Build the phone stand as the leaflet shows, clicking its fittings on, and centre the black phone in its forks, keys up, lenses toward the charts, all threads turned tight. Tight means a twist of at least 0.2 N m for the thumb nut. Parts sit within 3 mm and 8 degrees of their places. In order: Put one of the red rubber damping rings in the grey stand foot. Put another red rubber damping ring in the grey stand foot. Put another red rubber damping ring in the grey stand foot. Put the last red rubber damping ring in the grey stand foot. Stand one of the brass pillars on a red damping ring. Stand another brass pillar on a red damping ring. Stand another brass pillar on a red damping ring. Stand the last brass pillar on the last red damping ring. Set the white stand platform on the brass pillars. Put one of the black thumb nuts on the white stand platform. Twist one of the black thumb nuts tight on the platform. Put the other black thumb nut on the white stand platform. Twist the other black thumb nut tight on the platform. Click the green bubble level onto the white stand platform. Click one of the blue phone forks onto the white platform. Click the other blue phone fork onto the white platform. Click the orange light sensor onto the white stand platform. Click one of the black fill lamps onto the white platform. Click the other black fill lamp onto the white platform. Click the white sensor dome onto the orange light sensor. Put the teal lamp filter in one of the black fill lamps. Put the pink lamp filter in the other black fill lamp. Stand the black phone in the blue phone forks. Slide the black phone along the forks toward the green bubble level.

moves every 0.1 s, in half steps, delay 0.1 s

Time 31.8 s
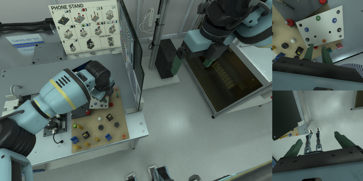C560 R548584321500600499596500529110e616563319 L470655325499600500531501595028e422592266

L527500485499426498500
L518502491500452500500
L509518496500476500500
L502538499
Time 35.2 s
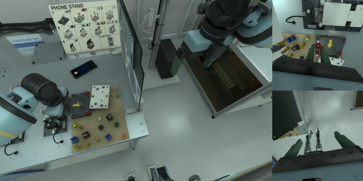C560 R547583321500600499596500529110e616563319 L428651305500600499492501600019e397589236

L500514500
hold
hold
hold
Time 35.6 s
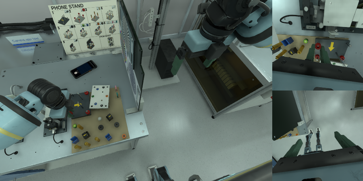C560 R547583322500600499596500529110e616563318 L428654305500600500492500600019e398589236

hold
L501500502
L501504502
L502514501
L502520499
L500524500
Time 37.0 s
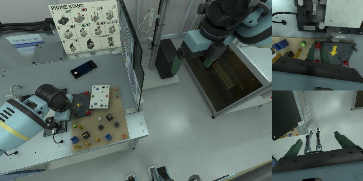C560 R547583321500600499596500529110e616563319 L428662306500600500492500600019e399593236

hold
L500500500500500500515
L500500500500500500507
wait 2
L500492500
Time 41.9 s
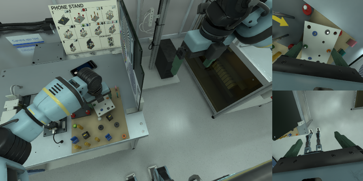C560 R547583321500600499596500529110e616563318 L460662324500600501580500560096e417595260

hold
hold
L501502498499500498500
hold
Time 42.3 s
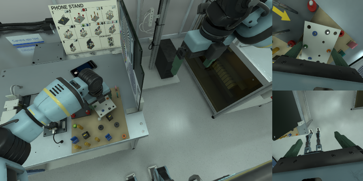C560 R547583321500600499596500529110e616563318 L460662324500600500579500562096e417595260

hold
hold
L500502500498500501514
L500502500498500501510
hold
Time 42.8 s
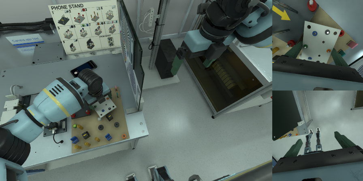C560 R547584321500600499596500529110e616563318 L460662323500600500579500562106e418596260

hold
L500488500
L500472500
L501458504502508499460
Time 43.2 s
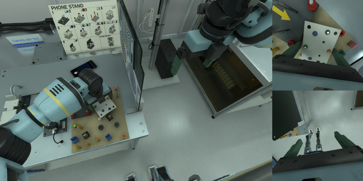C560 R547583321500600499596500529110e616563318 L460661323500600500579500562106e417594260

L501452512500520500460
L503462526500542500460
L507482542500568500460
L510496553500586500466e539484537
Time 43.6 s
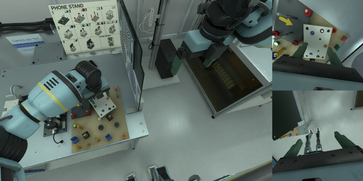C560 R547583321500600500596500529110e616563318 L460652327500600500591500542055e420591264

L511500557501592502500e546484540
L509500558501592502500e549488537
L510500555500592500500e553492536
L508500547502580499500e547492529
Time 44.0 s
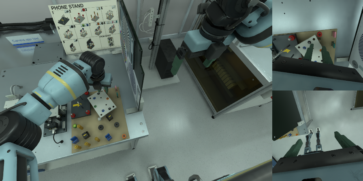C560 R548583322500600499596500529110e616563319 L463652339500600499597500477028e430588272

L505498536502558501500
L503504520501534502500
L502518506500516500500
L500534500
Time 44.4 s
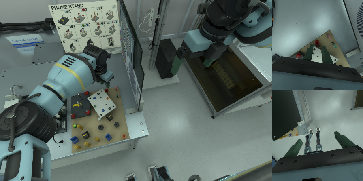C560 R548583321500600499596500529110e616563318 L464653346500600499582500442028e436588275

L498550501
L501546502
L500526500
L500506500
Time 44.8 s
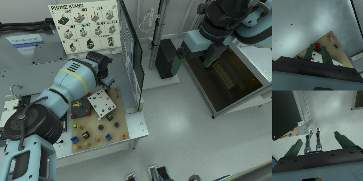C560 R547583322500600499596500529110e616563318 L464662346500600499581499442028e438592275

hold
hold
hold
L500510500500498500500
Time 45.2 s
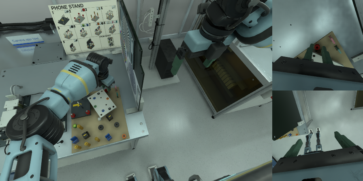C560 R547583321500600499596500529110e616563318 L464662346500600500581500442028e438592275

L500518500
L500520500
L498516501501500502484
L500510500
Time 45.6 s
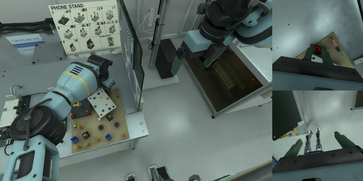C560 R547583321500600499596500529110e616563318 L463666346500600500582500442021e439594275

hold
L500502500
L500500500
L500486500500500500492
L500464500
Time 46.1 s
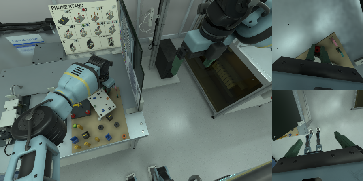C560 R547584322500600499596500529110e616563318 L464665346499600500582500442019e439594275

L496428499
L482404494e466448497
L449418487e448454485
L413452477e436474469
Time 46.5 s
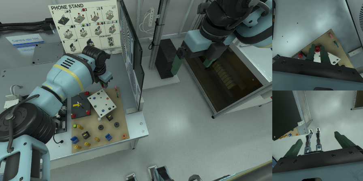C560 R548583321500600500596501529110e616562318 L459648345499600500582501442019e431585273

L389484469e429490459
L376492470e432492454
L376500469e440496452
L385502470e451498457
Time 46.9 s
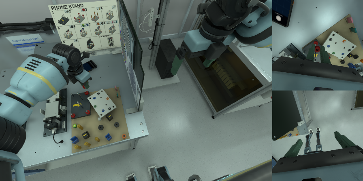C560 R547584321500600499596500529110e616563319 L433646338500600500582500442019e417583263

L413516477
L446532485
L476536494
L492530500
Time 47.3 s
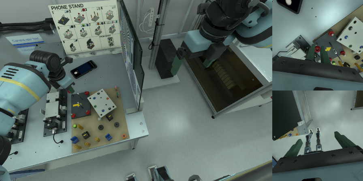C560 R547583321500600499596500529110e616563318 L420651335500600500582500442019e413586259

L501520502
hold
L500498500
hold
L500500500
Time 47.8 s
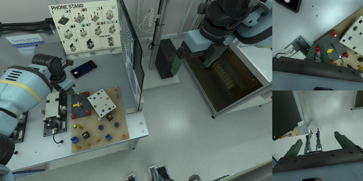C560 R547583321500600500596500529110e616563318 L420654335499600500582500442019e413587259

L500502500499502498500
L500506500
L500514500
L502520499
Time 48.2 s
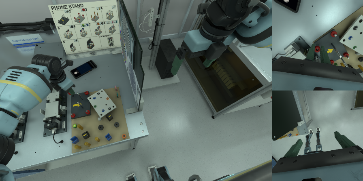C560 R547583321500600499596500529110e616563318 L420655335500600499581499442019e414588259

L502524499
L500524500
L500524500502500499500
L500522500
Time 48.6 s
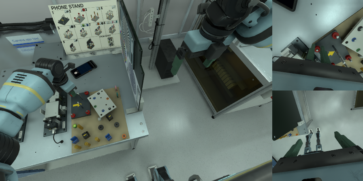C560 R547583321500600499596500529110e616563318 L420660335500600500581500442019e414590259

L500516500
L500508500
hold
L500502500
hold
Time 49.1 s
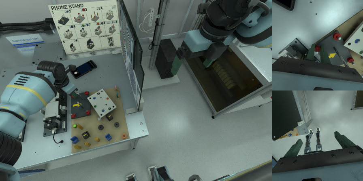C560 R548583321500600499596500529110e616563318 L420662335500600500581500442019e415591259

hold
L500502500500500500515
L500502500500500500507
hold
hold
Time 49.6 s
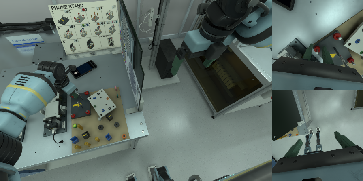C560 R547583322500600499596500529110e616563319 L420663335500600500581500442026e415591259

L500490500
L500476500
L499446498
L503410495e479452491
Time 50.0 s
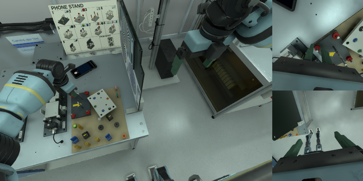C560 R547583322500600499596500529110e616563318 L420657334500600500581500442026e413589259

L512400474500500500503
L524424440
L536458410498500501495
L544482393
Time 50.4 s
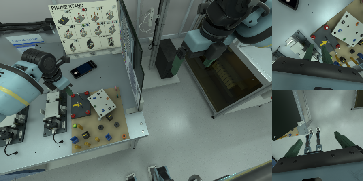C560 R548584322500600499596501529110e616563318 L425640323500600501581501442025e404581249

L550496382e453496423
L550504377e460496426
L547510388e469500436
L539524411e481508453
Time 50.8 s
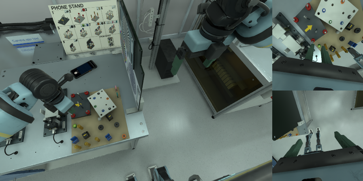C560 R548583321500600499596501529110e616563319 L435640299499600501581501442024e395580233

L525540440
L513554472
L504554491
L502532499498500501500
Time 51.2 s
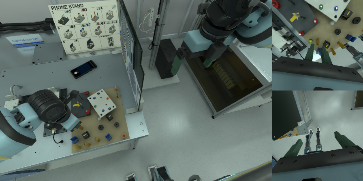C560 R547584321500600499596500529110e616563319 L439650291500600500581500442024e394584229

L500510500
L500502500
hold
hold
L500508500
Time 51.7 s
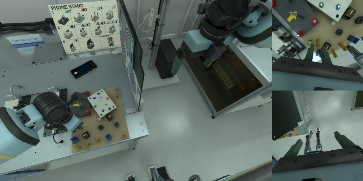C560 R548583321500600500596500529110e616563318 L439651291499600500581500442024e394585230

L500516500
L500530500499500498500
L500538500
L500534500
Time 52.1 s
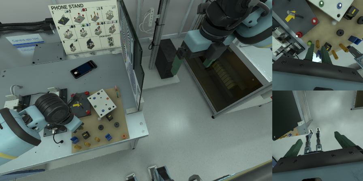C560 R548583321500600499596500529110e616563318 L439656291500600499581500442024e395587230

L500522500
L500510500
hold
hold
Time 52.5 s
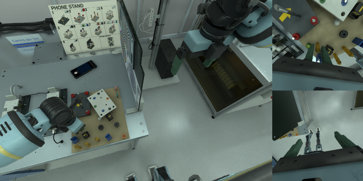C560 R547583321500600499596500529110e616563318 L439660291500600499581500442024e395589230

L500500500502498499485
hold
L500500500500500500500
hold
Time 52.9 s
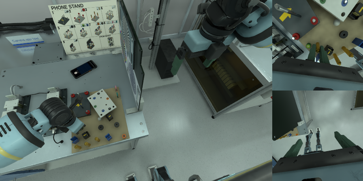C560 R547583321500600499596500529110e616563318 L439660291500600500582500442014e395589229

L500490500
L500474500500500500494
L502454508
L505438519
L515444548e514476544
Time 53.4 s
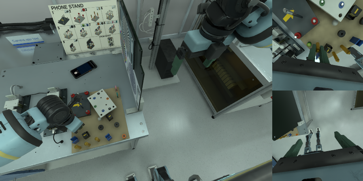C560 R547583321500600499596500529110e616563318 L439653292500600500582500442014e395586231

L524470583
L525492587
L518500561
L509498533
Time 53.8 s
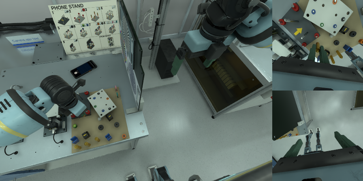C560 R548584322500600499596500529110e616563319 L443647307500600499581499442014e401585244

hold
L501500502
hold
hold
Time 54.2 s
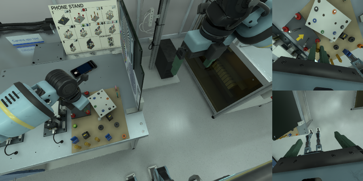C560 R547583321500600500596500529110e616563318 L444647310500600500582500442014e402585246

hold
L500502500498500501500
L498506501
L498514501
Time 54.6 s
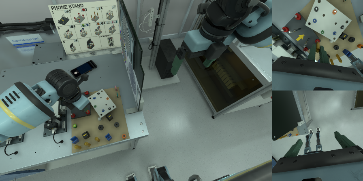C560 R547583321500600499596500529110e616563318 L444647310500600499582500442014e402585246

L500520500
L500522500
L500522500
L500516500
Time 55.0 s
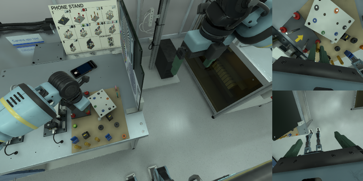C560 R547583321500600499596500529110e616563318 L444652310500600499582499442014e403587246

L500508500
hold
hold
hold
L500500500500500500515
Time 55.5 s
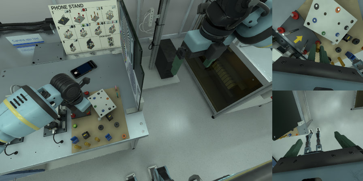C560 R547583321500600499596500529110e616563318 L444653310500600499582499442014e403588246

L500500500500500500507
hold
hold
L500492500
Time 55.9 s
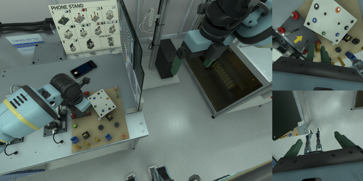C560 R547583321500600499596500529110e616563318 L444653310500600499582499442021e403588246

L500474500
L501458496500500500503
L503452489
L507462463e482478480
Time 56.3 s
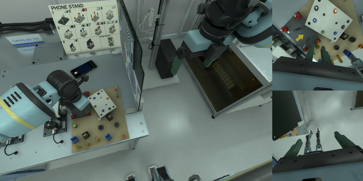C560 R548583322500600499596500529110e616563318 L444646309500600499581500442024e402585245

L513482424e472484456
L519496392
L522500378500500500500
L522504380
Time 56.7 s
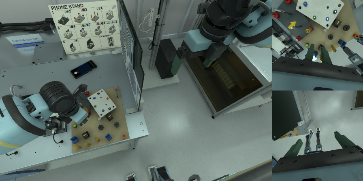C560 R547583321500600499596501529110e616563318 L448643289500600500581500442024e395583233

L520506394
L515520424
L508540461
L503542487
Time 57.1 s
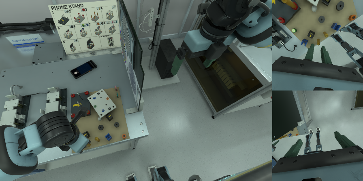C560 R548583321500600499596501529110e616563318 L451647272500600500582500442024e392585223

L500526500
hold
L500502500
hold
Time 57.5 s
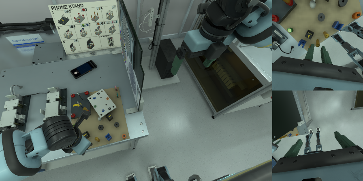C560 R548583321500600499596500529110e616563318 L451651272500600499581500442024e392586223

L500500500
hold
L500502500
L500510500
L500522500502500499500e500502500
L500536500
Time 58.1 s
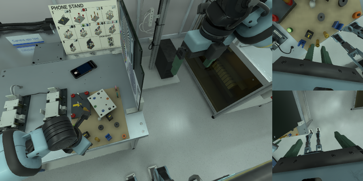C560 R548583321500600499596500529110e616563319 L451652272500600499581500442024e392587223

L498538501
L499528498
L500514500500500500485
L500506500
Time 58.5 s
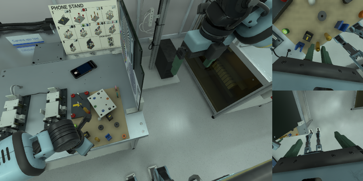C560 R547583321500600499596500529110e616563319 L451659272500600500581500442023e393589223

hold
hold
L500492500
L500476500500500500494
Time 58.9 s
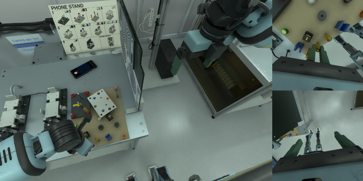C560 R547583321500600499596500529110e616563319 L451659272500600500581500442014e393589223

L496454507
L488438518
L471446541
L447472572
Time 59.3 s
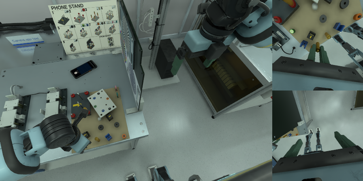C560 R548583321500600500596500529110e616563319 L448648276500600500581500442014e392584224

L432492596e508488529
L426498604501500502500e513490540
L429498599e516496543
L438500587e515500542
